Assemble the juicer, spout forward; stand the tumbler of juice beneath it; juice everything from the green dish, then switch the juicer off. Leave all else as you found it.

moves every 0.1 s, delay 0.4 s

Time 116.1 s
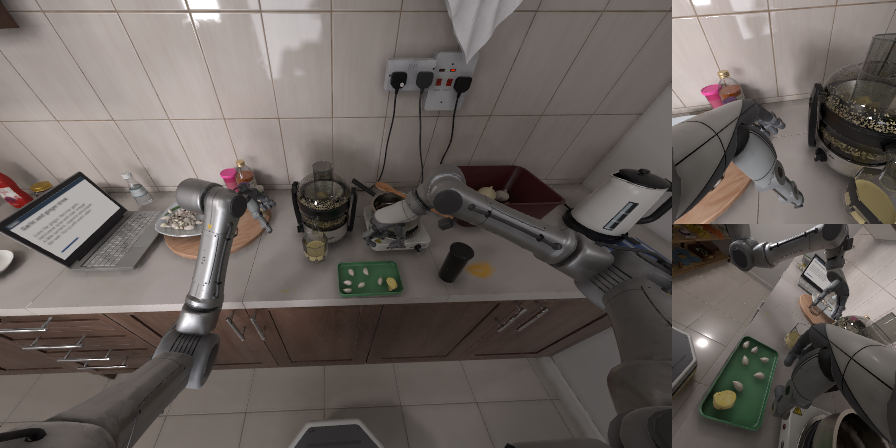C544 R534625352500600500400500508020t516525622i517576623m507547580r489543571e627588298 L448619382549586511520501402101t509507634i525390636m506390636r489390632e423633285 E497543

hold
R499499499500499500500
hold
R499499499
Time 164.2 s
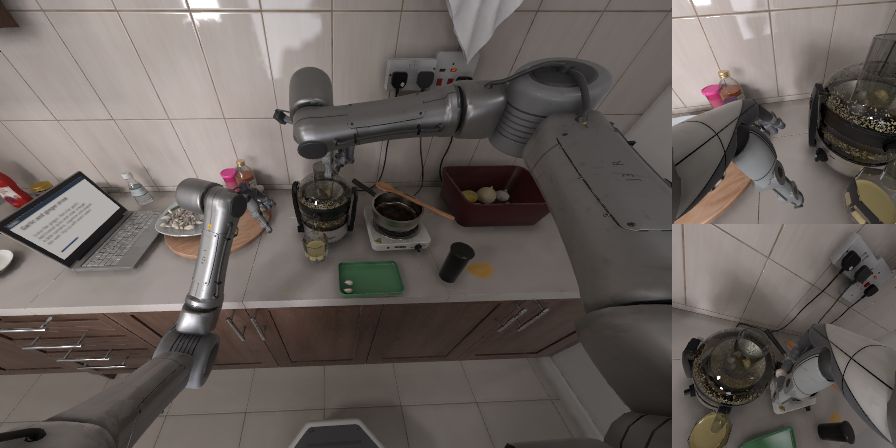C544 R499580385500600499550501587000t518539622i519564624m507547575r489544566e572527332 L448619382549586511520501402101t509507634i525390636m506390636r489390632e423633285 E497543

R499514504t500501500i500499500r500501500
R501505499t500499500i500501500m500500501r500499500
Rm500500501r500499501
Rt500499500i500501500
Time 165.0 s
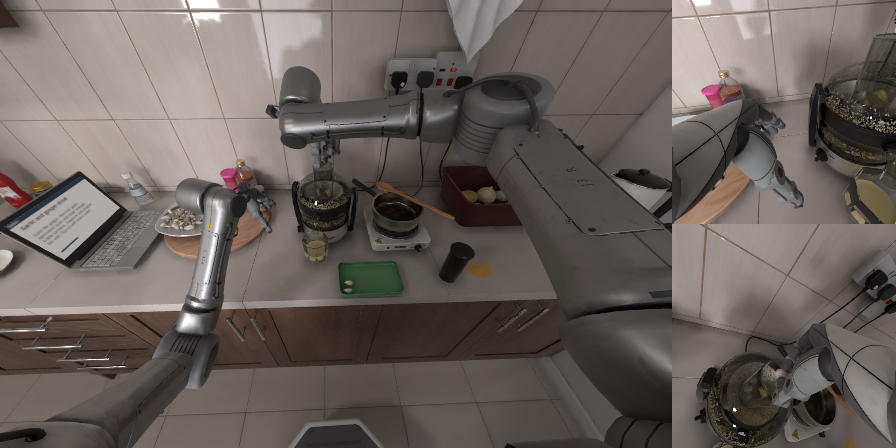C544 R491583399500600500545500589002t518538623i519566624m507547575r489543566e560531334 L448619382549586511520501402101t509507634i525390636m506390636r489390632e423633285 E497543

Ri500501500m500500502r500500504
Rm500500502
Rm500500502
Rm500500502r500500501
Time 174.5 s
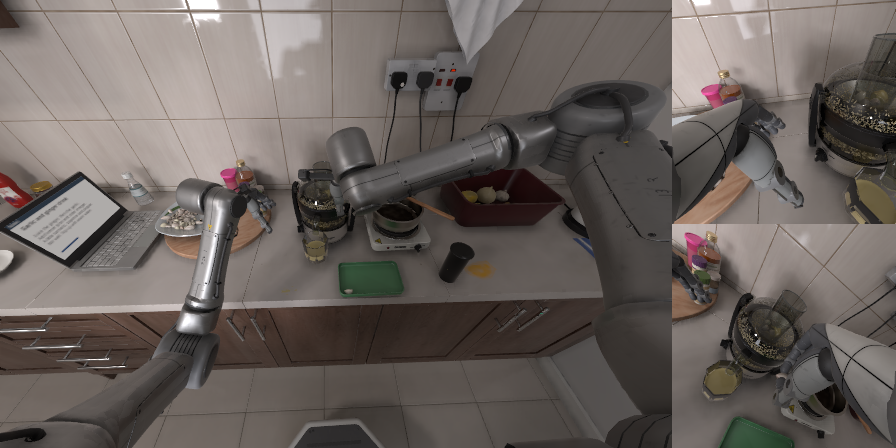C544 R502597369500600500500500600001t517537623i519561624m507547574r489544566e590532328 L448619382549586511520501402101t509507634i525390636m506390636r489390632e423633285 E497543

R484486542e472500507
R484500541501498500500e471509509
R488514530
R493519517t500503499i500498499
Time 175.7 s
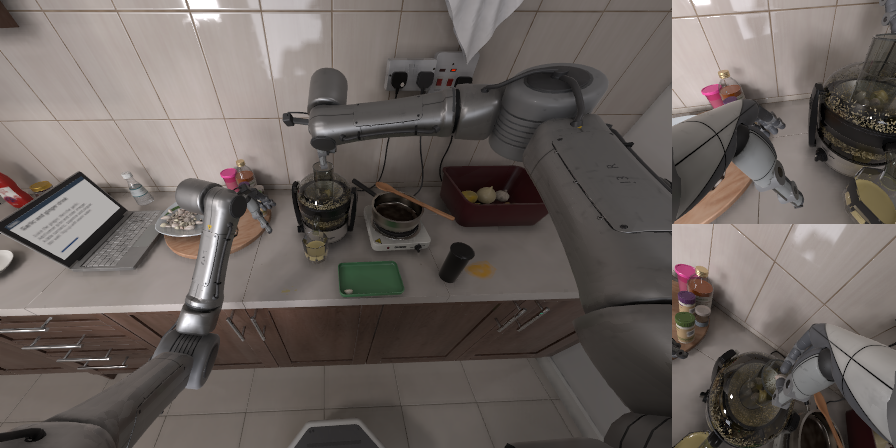C544 R491584399500600500494500600002t517536623i519562624m507547574r489544566e573528332 L448619382549586511520501402101t509507634i525390636m506390636r489390632e423633285 E497543

Ri500502500m500500502r500500502
Rm500500502
Rm500500503r500500501
hold
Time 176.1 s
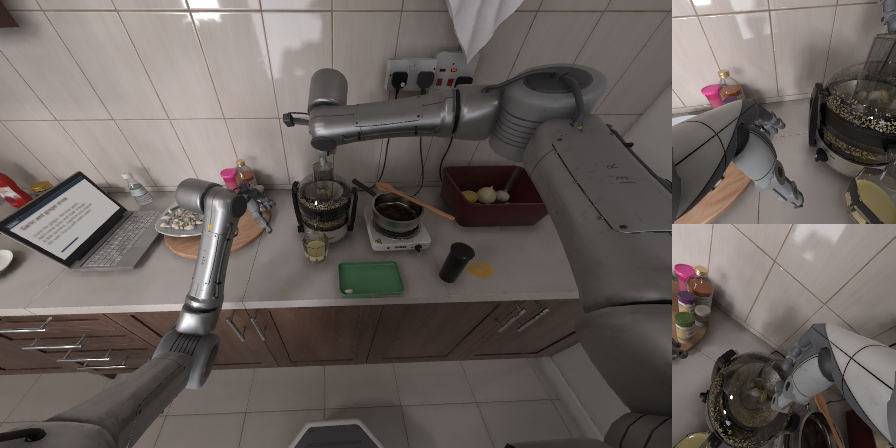C544 R491584399500600500494500600009t517532622i518569624m507547576r489543569e573528332 L448619382549586511520501402101t509507634i525390636m506390636r489390632e423633285 E497543

hold
R503489492500499500500
R507480484500498500500
R514480469500497500500
R519489457500497500500e532489489
R520504452499497500500e534495489
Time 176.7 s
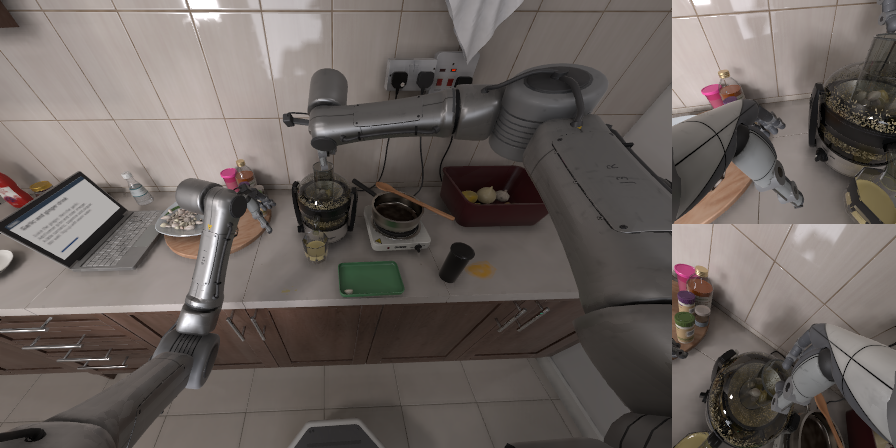C544 R491584399500600500494500600010t517531622i518570624m507547580r489543571e573528332 L448619382549586511520501402101t509507634i525390636m506390636r489390632e423633285 E497543

R519517453499497500500e530505492
R516529457499497500500t500501500e526514495
R514536461499496500500e522517496
R512540463499496500500
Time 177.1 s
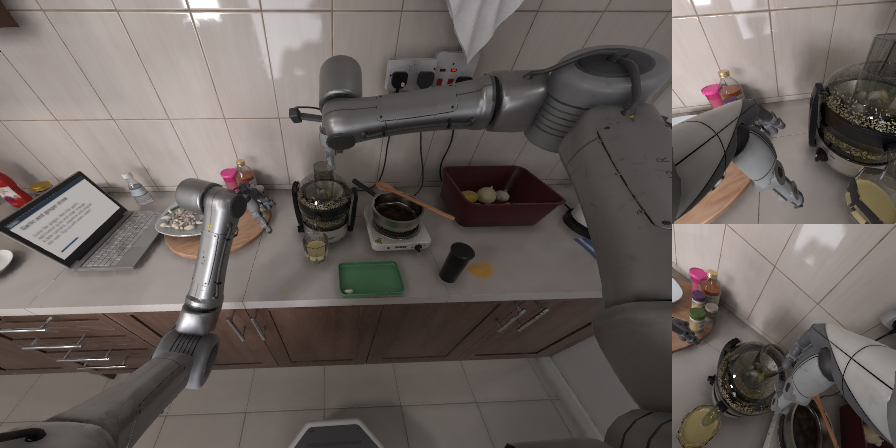C544 R497577386500600501490499600010t517531622i518570624m507547580r489543571e582523328 L448619382549586511520501402101t509507634i525390636m506390636r489390632e423633285 E497543

R512541464499497500500
R511542466499497500500
R510544468499496500500
R509545469499496500500e510531500
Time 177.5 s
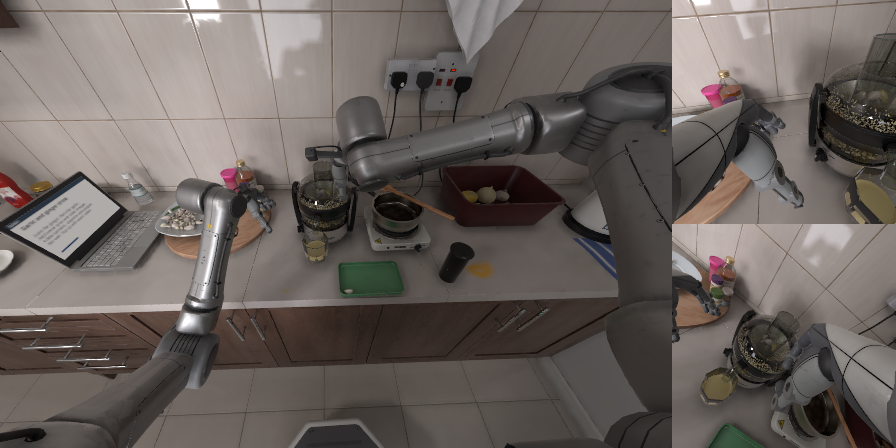C544 R503590369500600501485499599010t517532622i518570624m507547580r489543571e594527325 L448619382549586511520500402101t509507634i525390636m506390636r489390632e423633285 E497543

R508545469499497500500e509531500
R508545469499497500500e506535498
R508546470500496500500e507539497
R508544472500496500500e508538495
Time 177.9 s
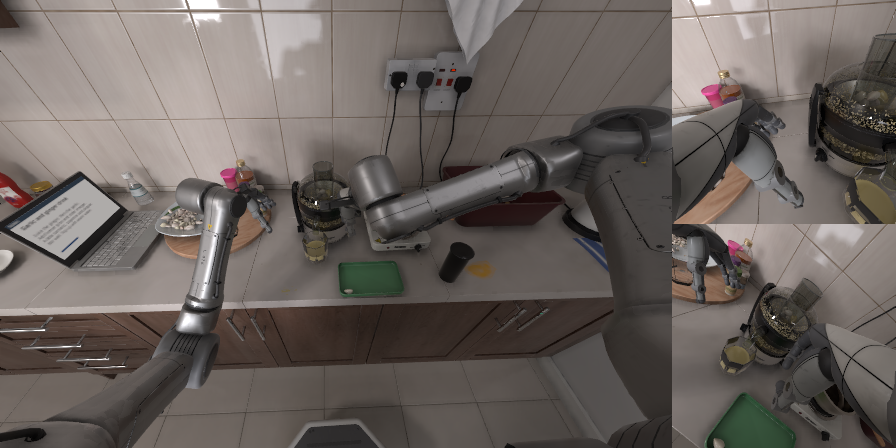C544 R508609355500600500480500598010t517532622i518570624m507547580r489543571e601539325 L448619382549586511520501402101t509507634i525390636m506390636r489390632e423633285 E497543

R508542473500497500500e507537494
R506536478500498500500e504530495
R504527485500498500500e502524495
R501514492e502513497
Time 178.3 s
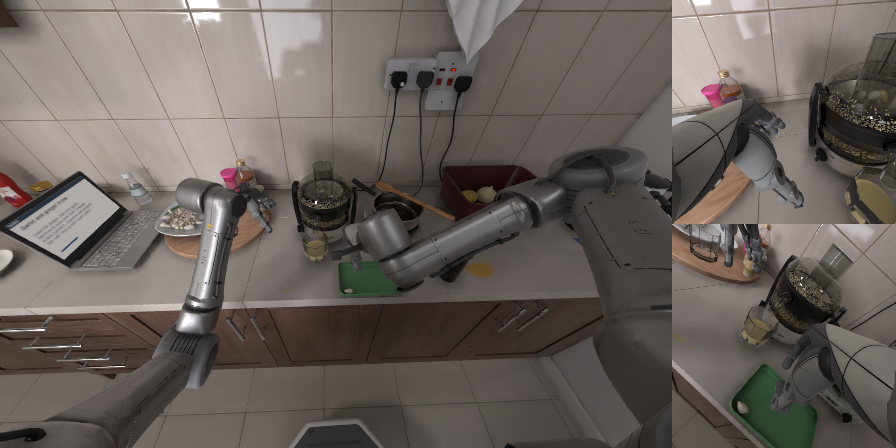C544 R511627343500600500475500597010t517532622i518570624m507547580r489543571e604553324 L448619382549586511520501402101t509507634i525390636m506390636r489390632e423633285 E497543

R500505497
hold
hold
hold
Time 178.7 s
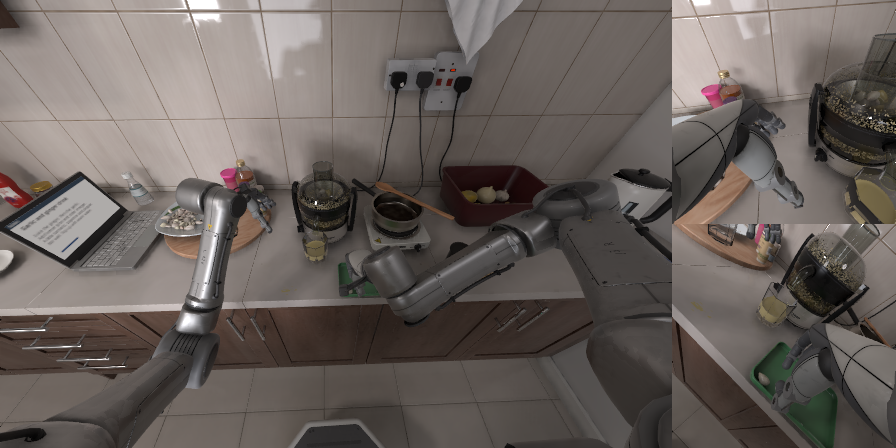C544 R513642335500600500472500596010t517532622i518570624m507547580r489543571e606567322 L448619382549586511520501402101t509507634i525390636m506390636r489390632e423633285 E497543

hold
R496500500504500501500
R491501501509499502500
R488503502512499503500
R488504502513499504500
R491508501509499503500e494517499
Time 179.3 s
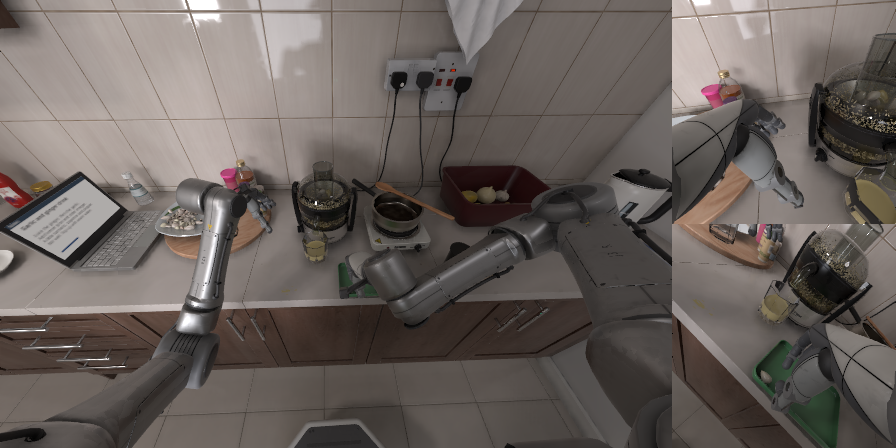C544 R513642335500600500472500596010t517532622i518570624m507547580r489543571e606568322 L448619382549586511520501402101t509507634i525390636m506390636r489390632e423633285 E497543

R495511501505500502500e495512499
R498509506
R499506512
R499503516
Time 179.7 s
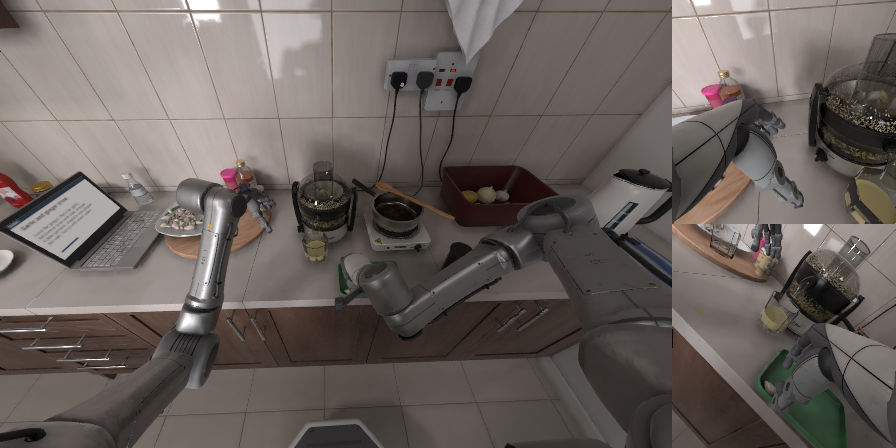C544 R509643337495599515471484594010t517532622i518570624m507547580r489543571e603576322 L448619382549586511520501402101t509507634i525390636m506390636r489390632e423633285 E497543

R499503515t500499501
R500501510
R501498503t500497502
R503493500498500499500e503490502
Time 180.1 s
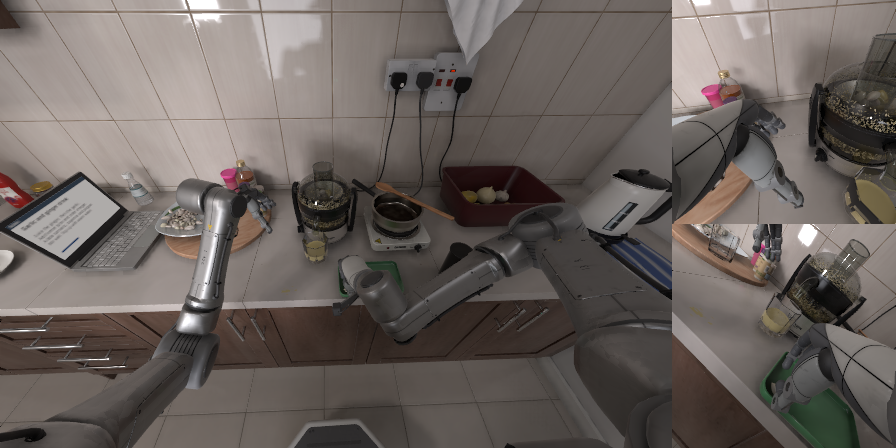C544 R507647340494598520471480594009t517533621i518570624m507547580r489543571e602579322 L448619383549586511520501402101t509507634i525390636m506390636r489390632e423633285 E497543

R505488499496500498500e503481504
R508488498492500497500
R510491498488500497500
R510494498488500497500t500501500
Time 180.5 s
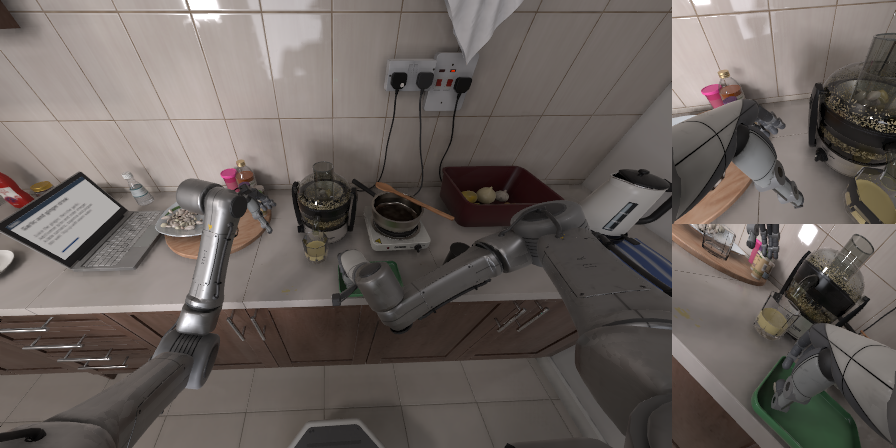C544 R507647345494598519471480594009t517533622i518570624m507547580r489543571e602578322 L448619383549586511520501402101t509507634i525390636m506390636r489390632e423633285 E497543

R508495499491500497500
R504496499
hold
hold
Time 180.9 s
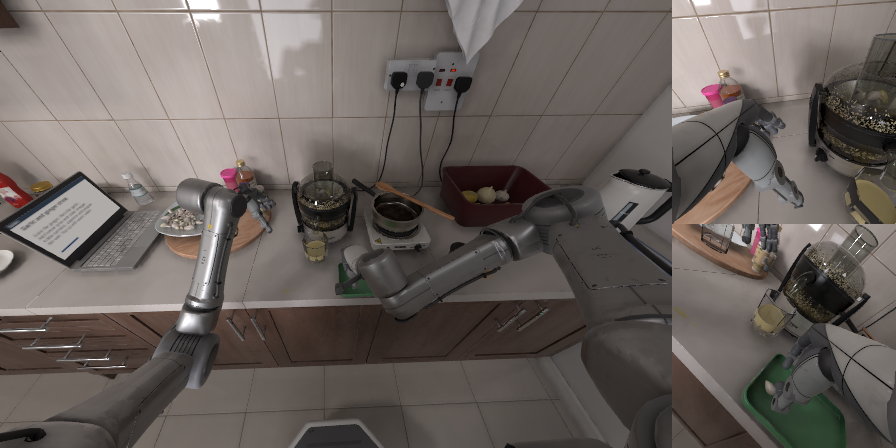C544 R510643344497600508471492595011t516531623i518570624m507547580r489543571e604569323 L448619382549586511520501402101t509507634i525390636m506390636r489390632e423633285 E497543

hold
hold
hold
R499500499
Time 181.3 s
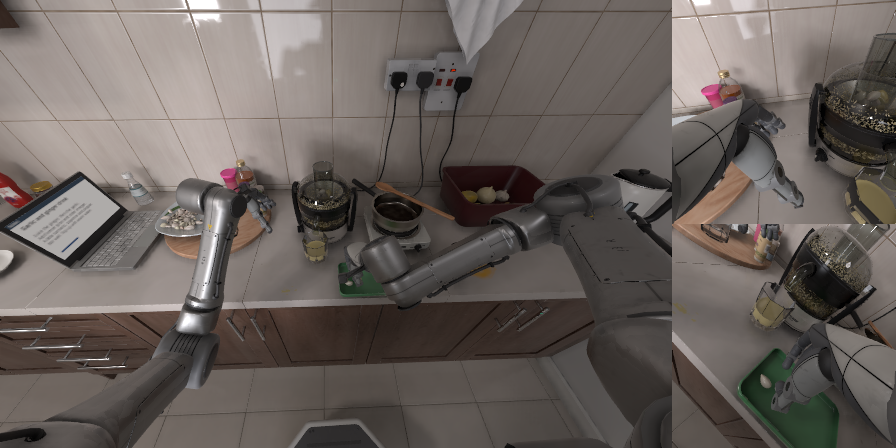C544 R513642343500600500471500596010t517532623i518570624m507547580r489543571e605565323 L448619382549586511520501402101t509507634i525390636m506390636r489390632e423633285 E497543

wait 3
R499500498500504500500
R499501497500509500500
R498502496500514500500e486508506
R497503495500517500500e482511507
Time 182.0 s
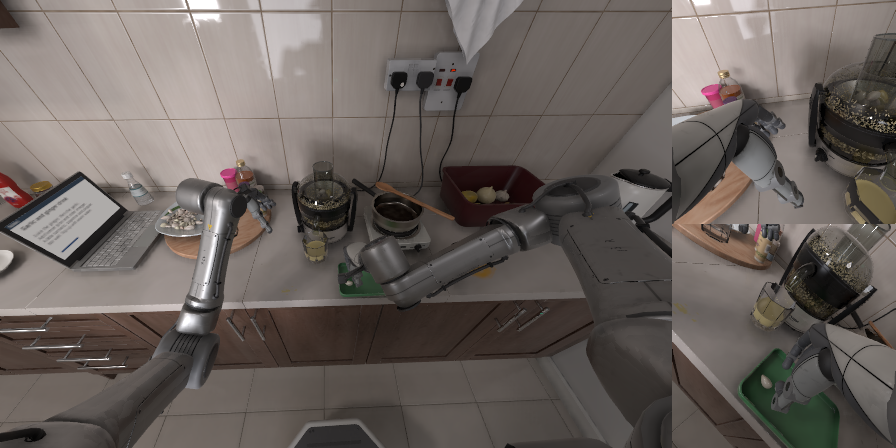C544 R512642343500600500471500596010t517532623i518570624m507547580r489543571e605565323 L448619382549586511520501402101t509507634i525390636m506390636r489390632e423633285 E497543

R497503495500519500500e480513507
R497503495500520500500e479513507
R497503496500519499500e480514506
R497504496500518499500e480516504
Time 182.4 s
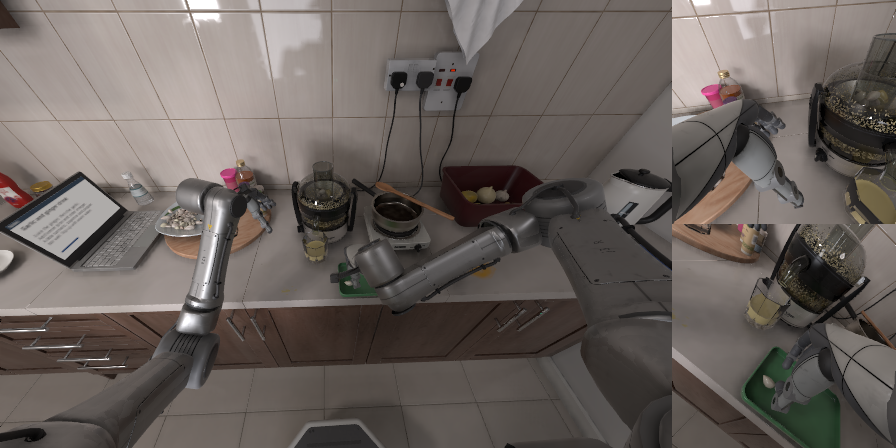C544 R512643342500600500485500599010t517532623i518570624m507547580r489543571e602567324 L448619382549586511520501402101t509507634i525390636m506390636r489390632e423633285 E497543

R497504496500516500500e483514503
R498505496500512500500
R499509499500507499500
R501513501
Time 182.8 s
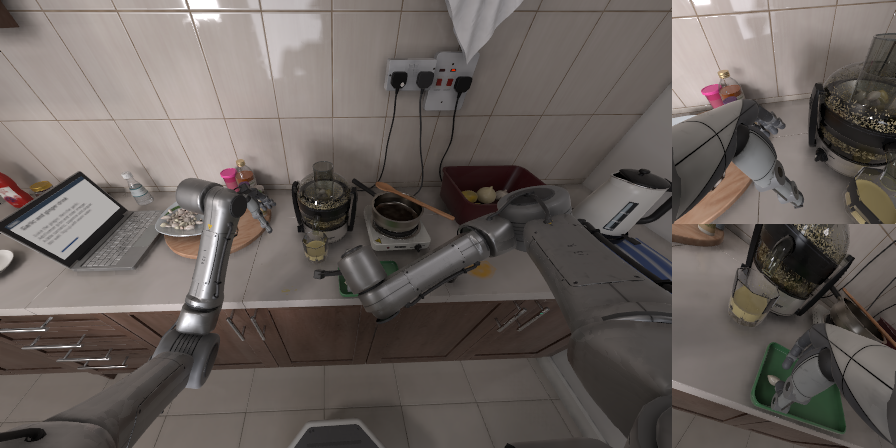C544 R511645341500600499513501599010t517532623i518570624m507547580r489543571e594573327 L448619382549586511520501402101t509507634i525390636m506390636r489390632e423633285 E497543

R501510500
R501504499
hold
Rt501505500i500496500
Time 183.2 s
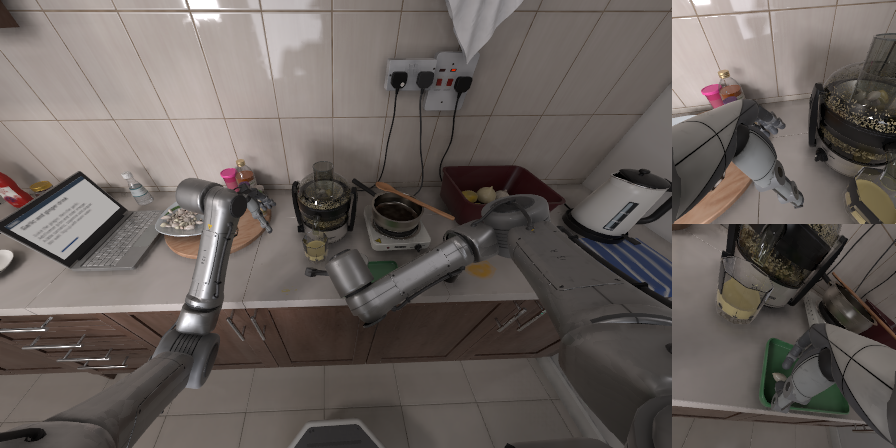C544 R510648341500600499528501596010t517532623i518570624m507547580r489543571e589578327 L448619382549586511520501402101t509507634i525390636m506390636r489390632e423633285 E497543

Rt501506500i500495500
Rt501506500i500495500
Rt501506500i501495500
Rt501506500i501495500
Rt500502499i500499499
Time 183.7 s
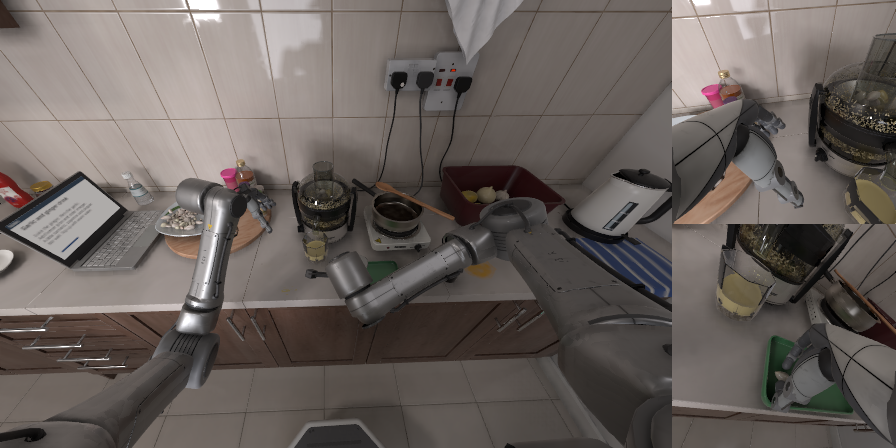C544 R510650341500600499528501596008t517533623i518569624m507547580r489543571e589580327 L448619383549586511520501402101t509507634i525390636m506390636r489390632e423633285 E497543

Rt500504498i500497498m500500499r500500499
Rm500500497r500500497
Ri501496499
Rm500500497r500500497
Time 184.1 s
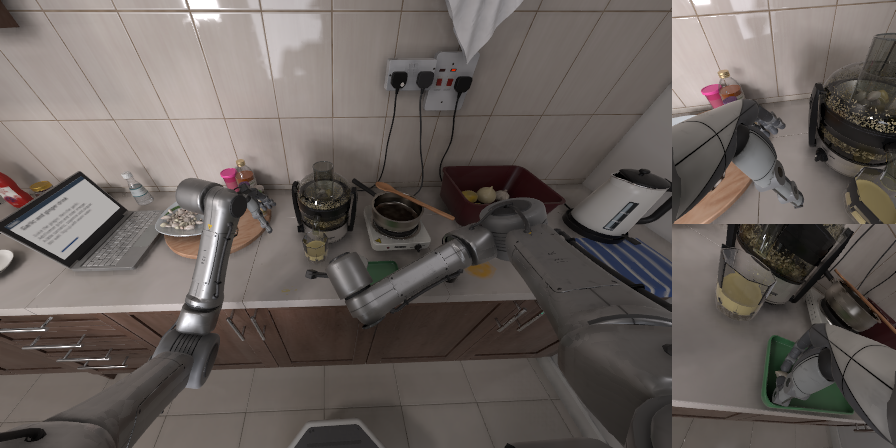C544 R510650341500600499528501596000t518540623i519564624m507547580r489543571e589580327 L448619382549586511520501402101t509507634i525390636m506390636r489390632e423633285 E497543

hold
Rm500501497r500501498
hold
R500498499
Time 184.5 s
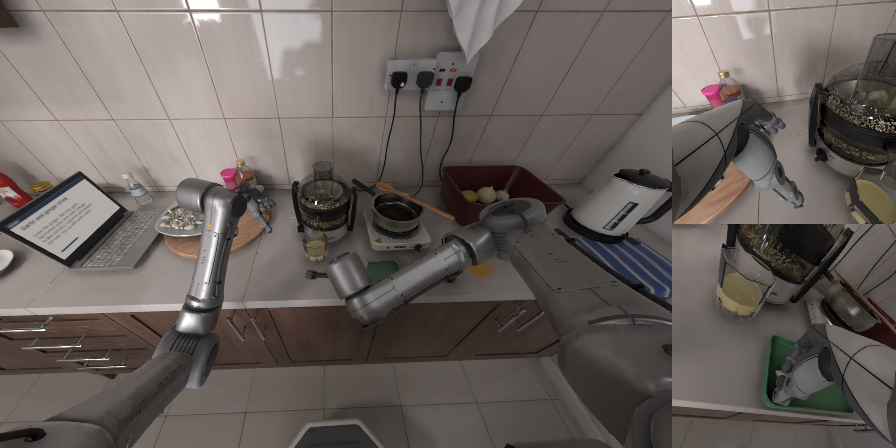C544 R510650341500600499528501596000t518540623i519564624m507547577r489543568e589580327 L448619382549586511520501402101t509507634i525390636m506390636r489390632e423633285 E497543

R500495499
R499487501
R499477504500499500500e502483504
R497467509500497500500e503473506
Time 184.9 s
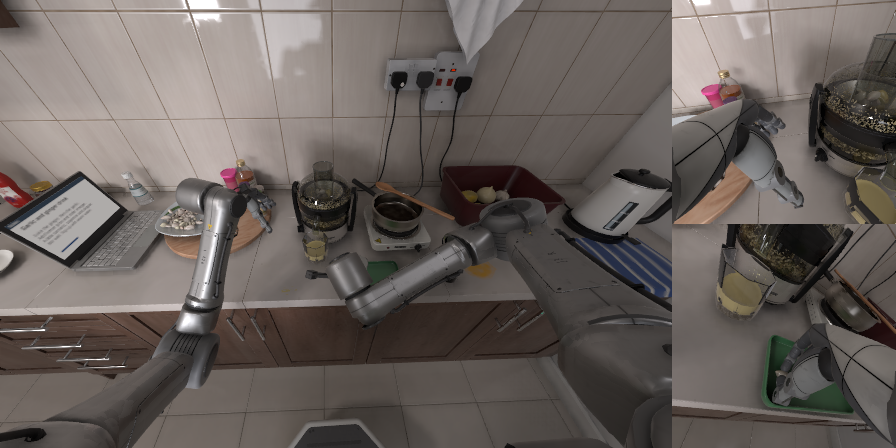C544 R510650341500600499528501596000t518540623i519564624m507548574r489544566e589580327 L448619382549586511520501402101t509507634i525390636m506390636r489390632e423633285 E497543

R494458517500496500500e504469506
R493453522500495500500e501464506
R492451524501494500500e501463505
R492451524501494500500e502465503
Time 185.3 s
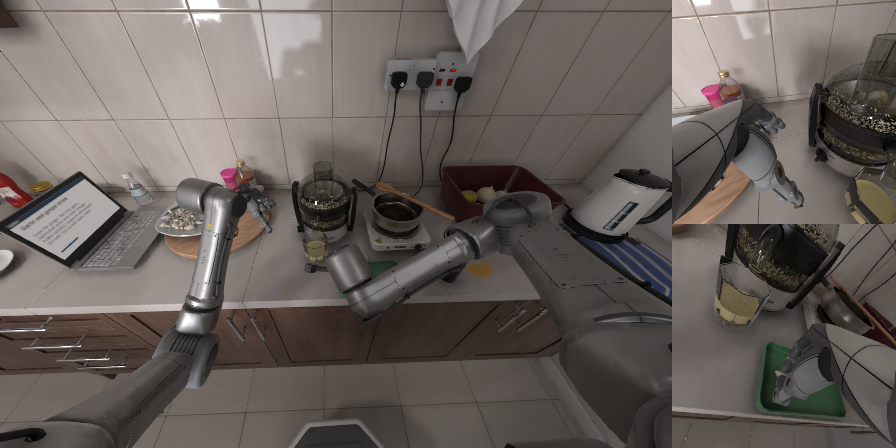C544 R510643342500600499527501596000t518540623i519564624m507548574r489544566e589577328 L448619382549586511520501402101t509507634i525390636m506390636r489390632e423633285 E497543

R492451525500495500500e501466502 Le500498502
R492452525500495500500e500467501 Le499499501
R492452526501494501500e499468499
R492452527501494501500e498470499 Le501499501
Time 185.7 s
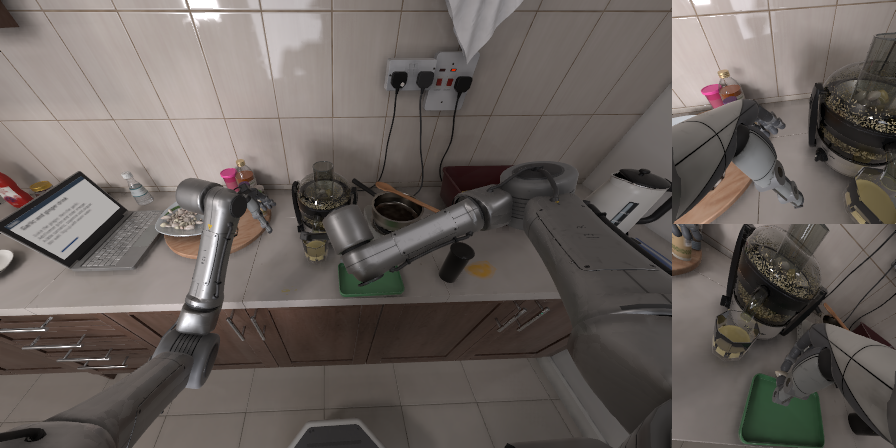C544 R507624352500600500520500598000t518540623i519564624m507548574r489544566e590562330 L448619382549586511520501402101t509507634i525390636m506390636r489390632e423633285 E497543

R491453527500495500500
R491453529501495500500
R490458530501494500500
R489460534501494501500
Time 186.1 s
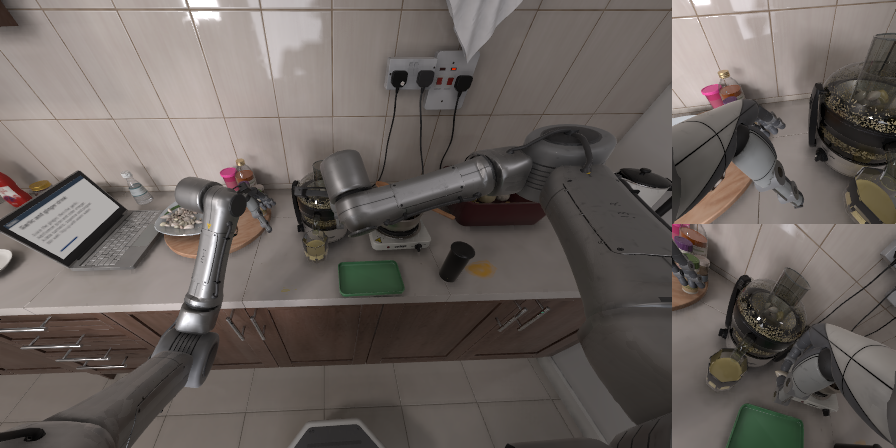C544 R503603363500600500511500599000t518540623i519564624m507548574r489544566e590546331 L448618382549586511520501402101t509507634i525390636m506390636r489390632e423632285 E497543

R487465538501495501500
R486477542501495500500e478490504
R485491544501495500500
R487506538501495500500
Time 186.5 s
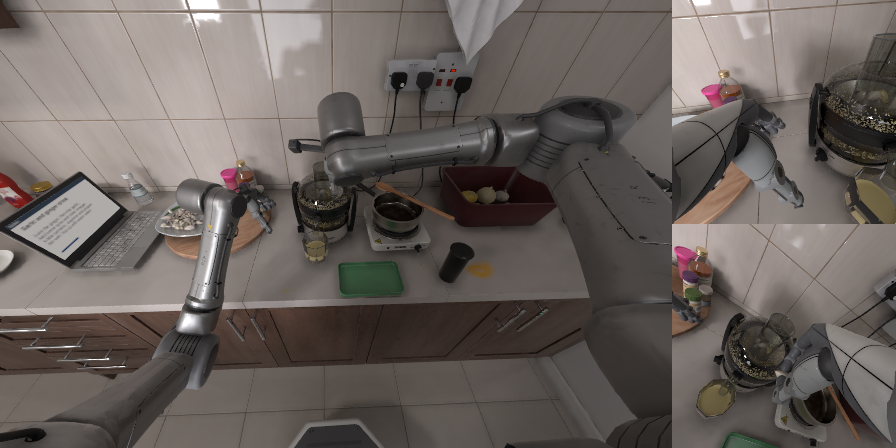C544 R499586376500600500503500600000t518540623i519564624m507548574r489544566e587537330 L448619382549586511520501402101t509507634i525390636m506390636r489390632e423633285 E497543

R492517525
R497518512t500502499i500498499
Rt500499500i500499500
Ri500501500
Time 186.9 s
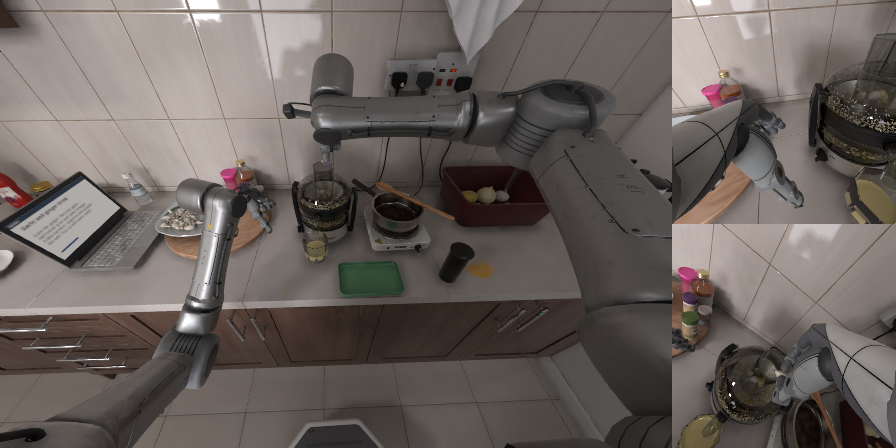C544 R493578394500600499496501600000t518540623i519564624m507548574r489544566e578532332 L448619382549586511520501402101t509507634i525390636m506390636r489390632e423633285 E497543

hold
R500500499t500499500i500502500
R500500499500499500500i500502500
Rt499494500i499505500m500500501r500500501
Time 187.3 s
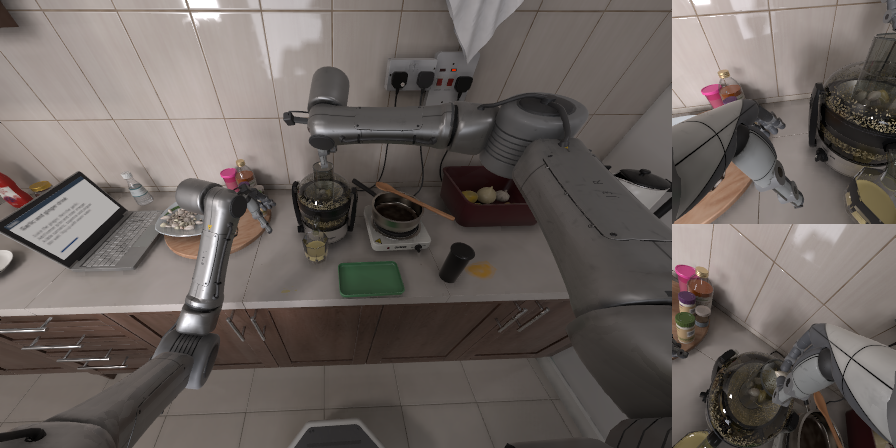C544 R491583399500600500494500600001t518539623i519564624m507548574r489544566e574537333 L448619382549586511520501402101t509507634i525390636m506390636r489390632e423633284 E497543

Rt499493500m500500504r500499503
Ri499502500m500499505r500499504
hold
Rt500500499m500500502r500500502
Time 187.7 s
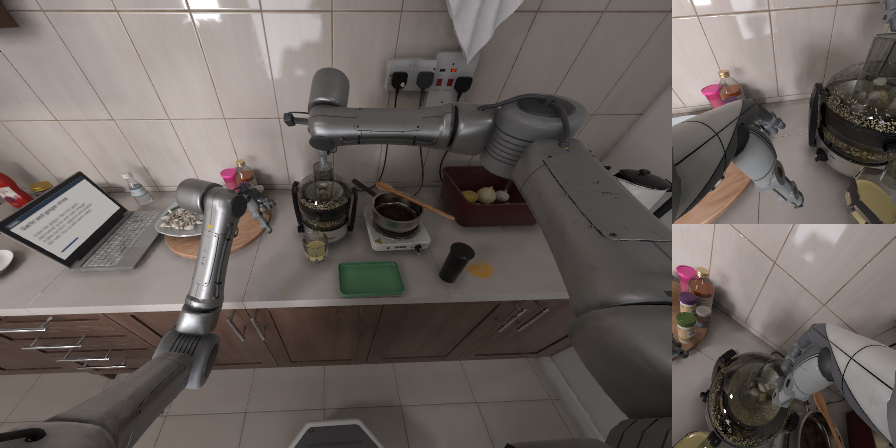C544 R491583399500600500493500600003t518538623i519567624m507548574r489544566e574537333 L448619382549586511520501402101t509507634i525390636m506390636r489390632e423633285 E497543

Rm500500502
Rr500500501
hold
hold
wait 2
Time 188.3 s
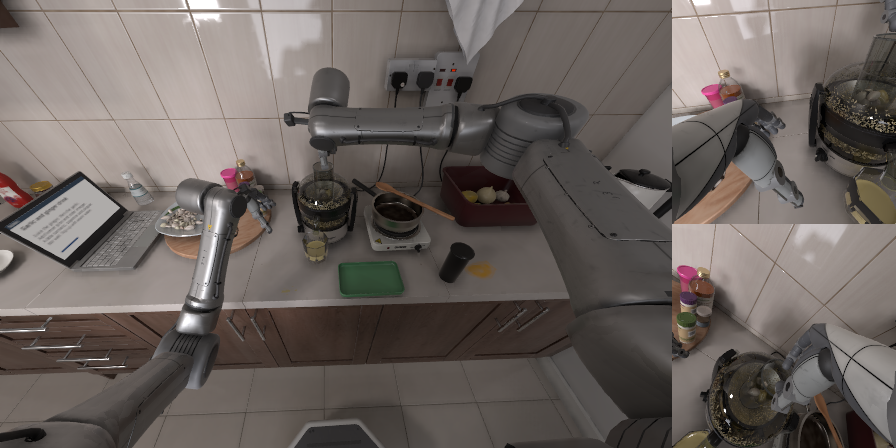C544 R491583399500600500493500600010t517532622i518570624m507547580r489543571e574537333 L448619382549586511520501402101t509507634i525390636m506390636r489390632e423633285 E497543

R501499499
hold
hold
R497491499
R494484499
R495487498
R498495498
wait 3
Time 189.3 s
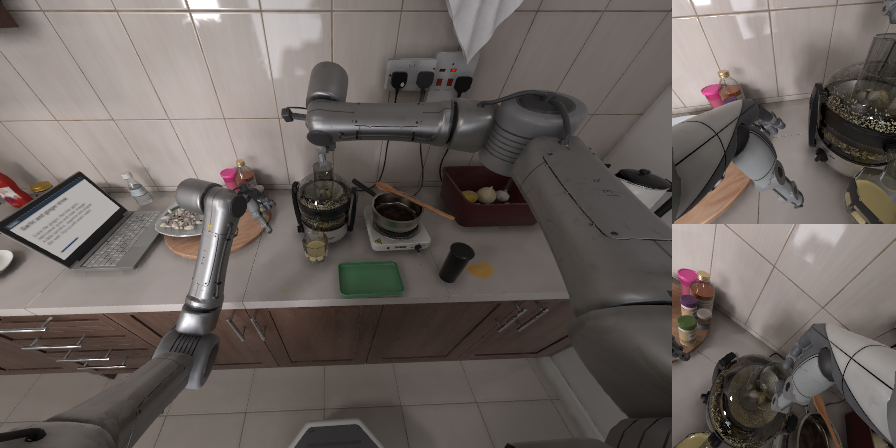C544 R490580399500600500493500600009t517532622i518570624m507547580r489543571e573535333 L448619382549586511520501402101t509507634i525390636m506390636r489390632e423633285 E497543

hold
Rt500499501i500501501
Rt498492507i499511508m499501510r500499506
Rt495478513i501525512m498515537r499501526
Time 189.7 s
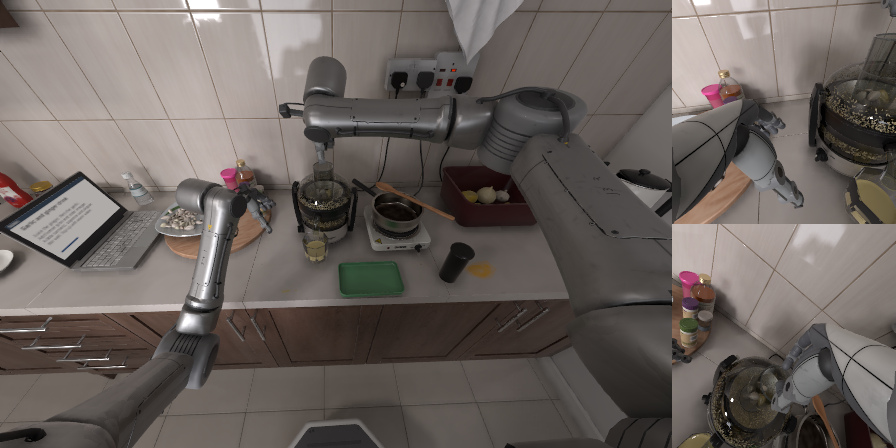C544 R489579399500600500493500600009t517532622i518570624m507547580r489543571e572535333 L448619382549586511520501402101t509507634i525390636m506390636r489390632e423633285 E497543

Rt493465510i504534508m496545550r498529553
Rt495469503i504526502m499559539r498559551
Ri506515499m501542515r500558529
Rt499492498i504506499m503523502r501540505
Rm502511500r501518498
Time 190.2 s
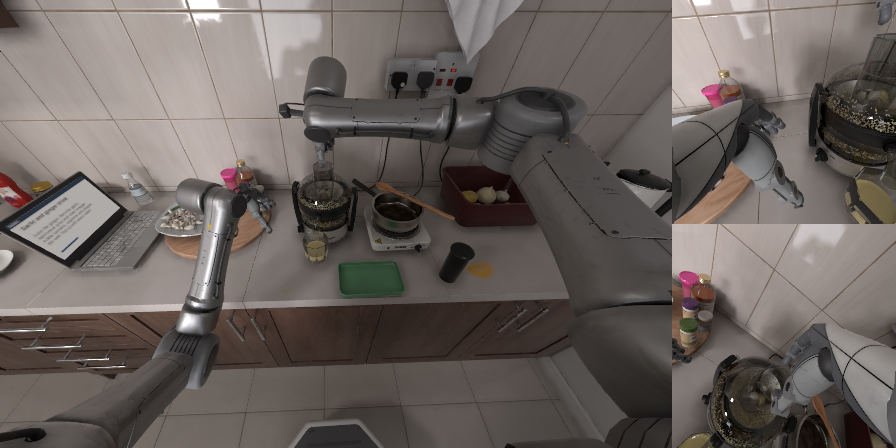C544 R489579399500600500493500600039t513517634i518591635m505553609r489542591e572535333 L448619382549586511520501402101t509507634i525390636m506390636r489390632e423633285 E497543

hold
Rt500499500m500502500 Lm500501500
Lt500501500i498499500m500516499r499508501
Lt500502500i495498499m499546483r499539493
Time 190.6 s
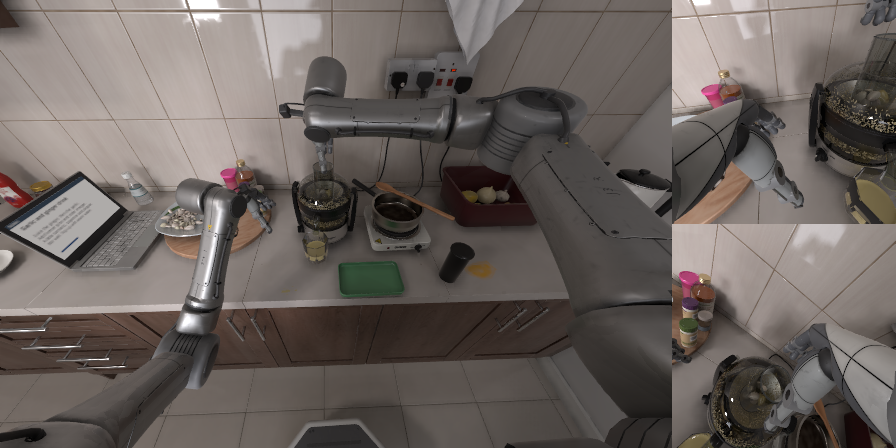C544 R489579399500600500493500600103t509491633i524612635m506609635r488608632e572535333 L448619382549586511520501402101t509507634i525390636m506390636r489390632e423633285 E497543

Lt500502500i493498499m500557457r500560469
Li494498499m501538451r501551444
Lt500501500m501514471r503524454
Lm501503491
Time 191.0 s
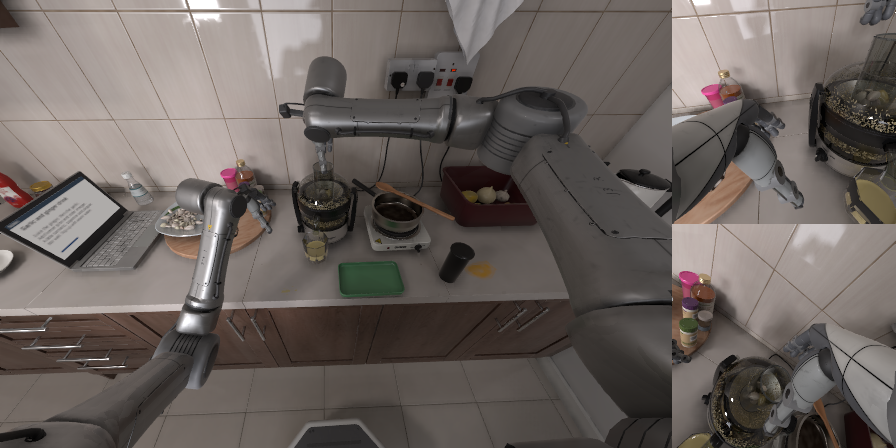C544 R489579399500600500493500600103t509490633i524613635m507612636r488613631e572535333 L448619382549586511520501402096t509508634i523390635m506403635r488397632e423633285 E497543

Lm500501494r500501493
Lr500499495
R501504499 L501500499t500497501i500503501
R501513499499500500500 L503503499t501494501i500507501
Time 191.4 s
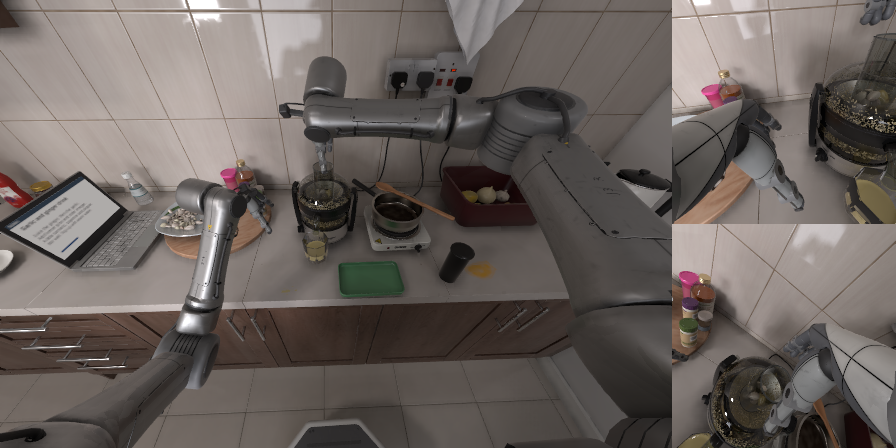C544 R489579399500600500493500600103t509490633i524613635m507612636r488613631e572535333 L448619382549586511520501402073t509510633i516388634m506453586r489457577e423633285 E497543

R500521498 L505506500t502491501i500510501
R500523498 L506508500t502490500i500510500e497501498
R501522499 L507509500t502491500i500509500e493500497
R501520499 L506509500t502491500i500509500e492500498
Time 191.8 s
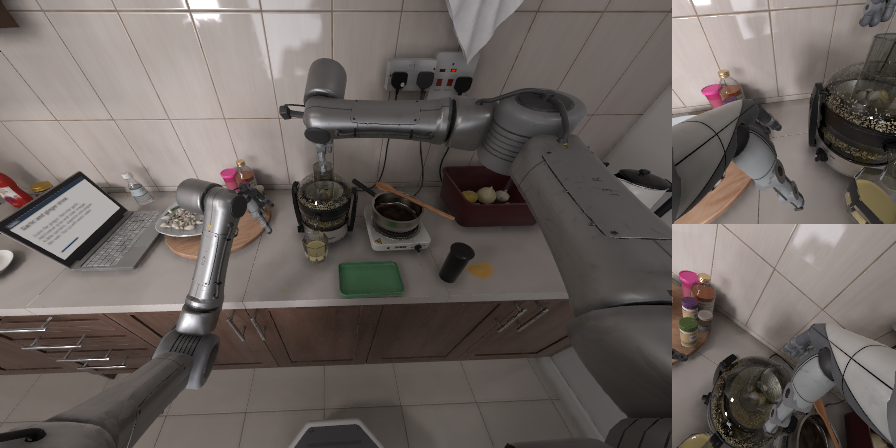C544 R489581399500600500493500600103t509490633i524613635m507612636r488613631e572535333 L448619382549586511520501402070t509508634i516390635m506453580r489456571e423633285 E497543

R501514498 L506509500500500500500t502491500i500510500e496500499
R500506498 L505508501t502491500i500510500e500500499
L506506501t502491500i500511500e502500500
L506506500t502491500i500511500e503501500
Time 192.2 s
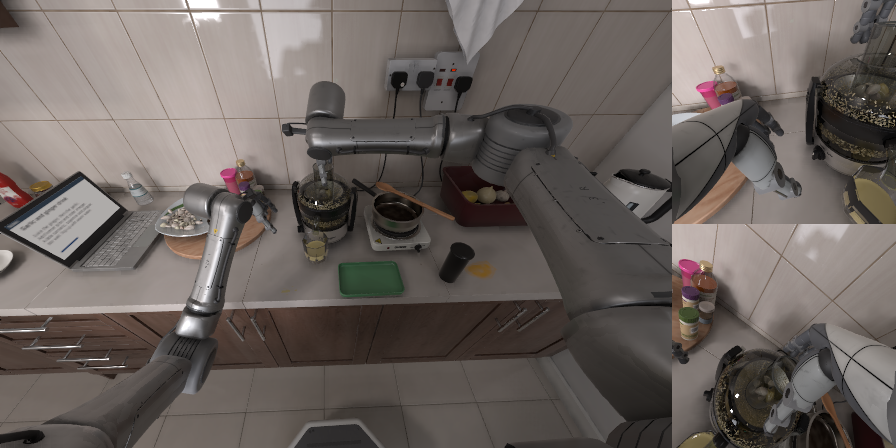C544 R489590399500600499493501600103t509490633i524613635m507612636r488613631e572541334 L451623383549587511520500402051t511496634i516404636m506453580r489456571e422634283 E497543

L505507500t502492500i500511500
R501499499 L505507501t501493500i500506500
L506506501t501492500i499505500
L506506501t500499500i500506499
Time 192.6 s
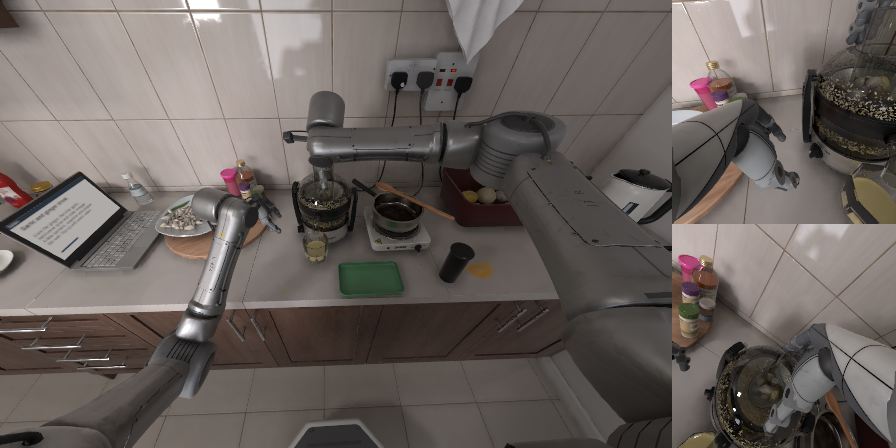C544 R489593399500600499493501600103t509490633i524613635m507612636r488613631e573543334 L453627384549587510520500402032t513484634i516417636m506453580r489456571e421634282 E497543

L506507500t500490498i501515497m500500498r500500498
L505507500t500499500i500500499m500500501r500500501
L505507501t500497500i500499500m500500501r500500501
L505507501t500501501i499493502e498499501
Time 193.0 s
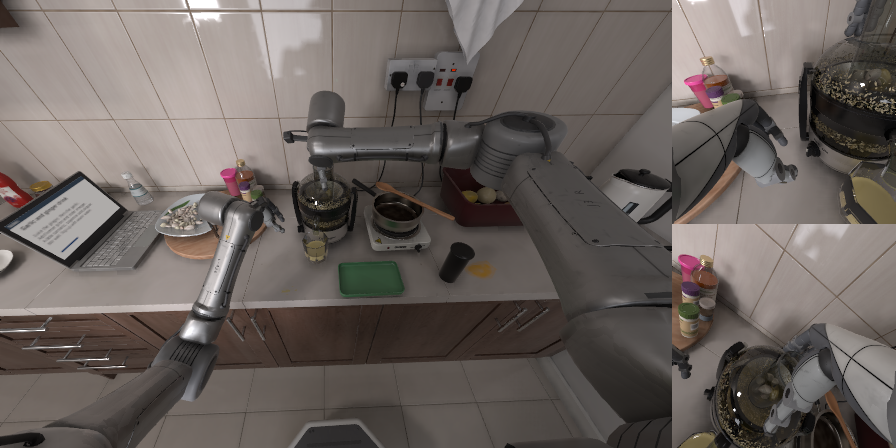C544 R489593399500600499493501600103t509490633i524613635m507612636r488613631e573543334 L455630384549587511520500402019t514474634i516426636m506453580r489456571e423635281 E497543

L505507501i499497501e493498501
L505507500e492498501
L505507500i500499500e495498501
L505506500
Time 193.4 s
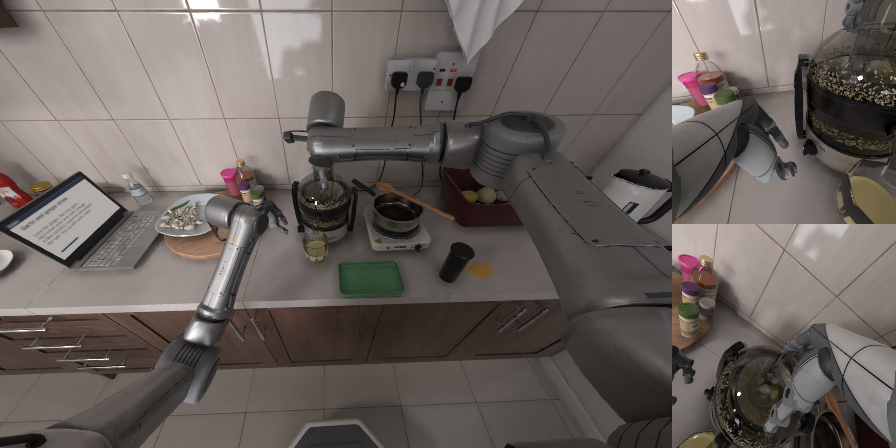C544 R489593399500600499493501600103t509490633i524613635m507612636r488613631e573543334 L457633385549586510520500402013t515471634i517431635m506453580r489456571e424636280 E497543

L505505501
L505505500
L503503500
hold
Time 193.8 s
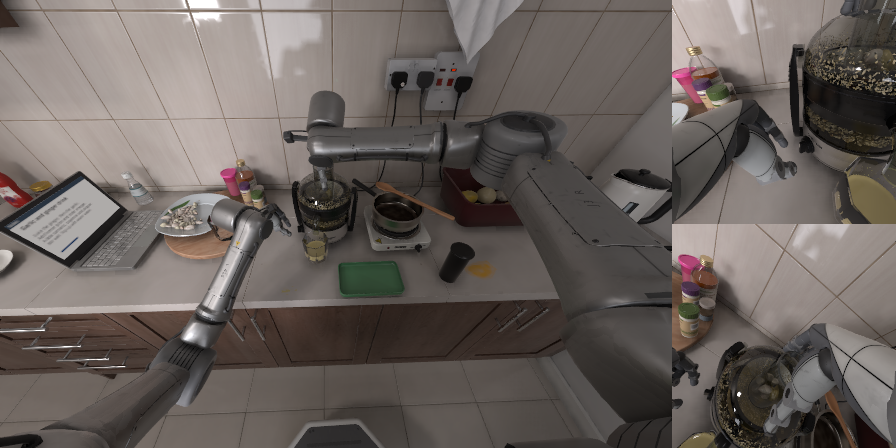C544 R489593399500600499493501600103t509490633i524613635m507612636r488613631e573543334 L459637386549587510520500402014t515471634i517428636m506453580r489456571e422636280 E497543

L501499499
hold
hold
hold
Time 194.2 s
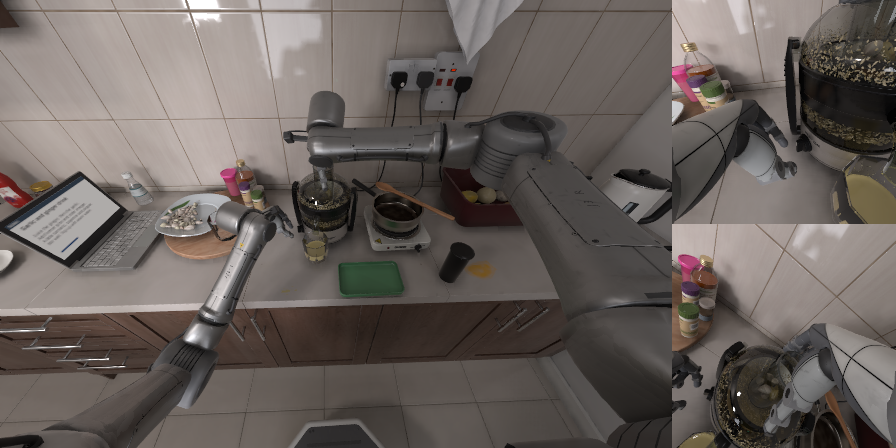C544 R489593399500600499493501600103t509490633i524613635m507612636r488613631e572543334 L460639386549587510520500402015t515471634i517428636m506453580r489456571e422636279 E497543

hold
hold
L501499499
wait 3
R500503498
R500510498501500500500
R500514499
R501512499
R501511499
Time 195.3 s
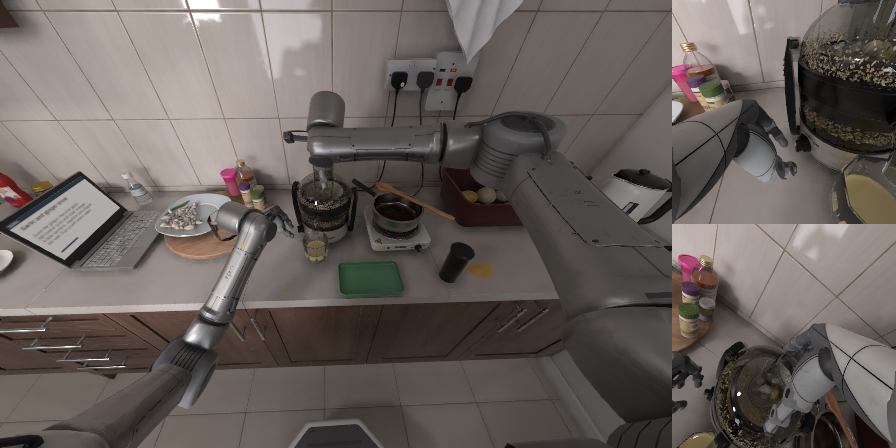C544 R489593399500600499493501600103t509490633i524613635m507612636r488613631e573543334 L461639386549587511520500402015t515471634i517428636m506453580r489456571e423636279 E497543

hold
Rm500498501
Rt500502500i501499500m500498501
Rt500503501m500498502
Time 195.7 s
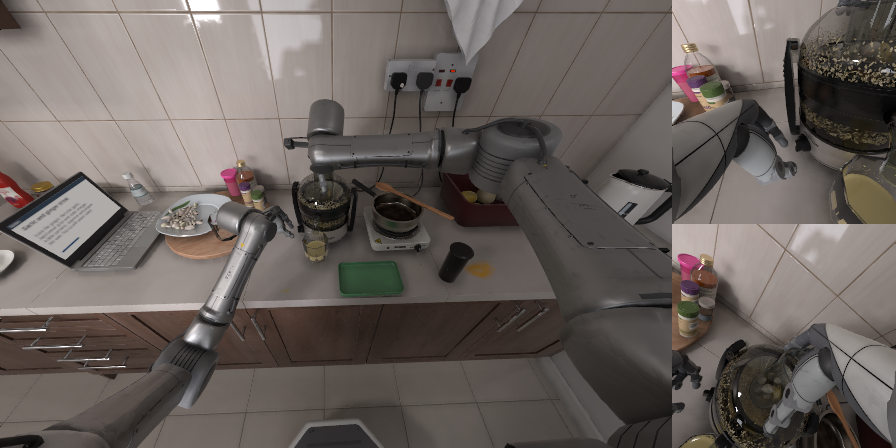C544 R489596400500600502493498600103t509489633i525613635m507614634r488613631e573545335 L461639387549587511520501402015t515471634i517428636m506453580r489456571e423637280 E497543

hold
Rm500497502
Rt501504502 L504499503
L510500508499500500500
